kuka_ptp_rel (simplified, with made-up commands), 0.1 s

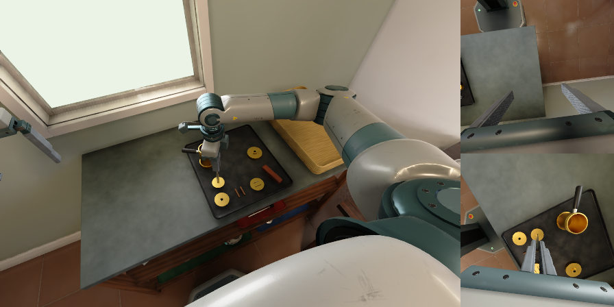R joints 65 39 -79 117 -109 94 20, 513 -166 138, 0 0 -100, 82 -57 0, 9. L joints 122 -18 139 94 56 56 128, 640 335 288, 0 0 -100, 0 100 0, 128. Torso joints 773. Base. Head -26 52. Camera 125 -34 731, 56 -27 -79, -44 -90 0

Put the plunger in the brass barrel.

R: PTP_REL {A1 2.51, A2 -0.04, A3 -0.74, A4 0.07, A5 2.02, A6 0.24, A7 -9.76}
R: GRIP(0.0)
L: PTP_REL {A1 0.07, A2 -0.03, A3 -0.03, A4 0.00, A5 -0.05, A6 0.08, A7 0.04}
SET_torso({t1 -0.9})
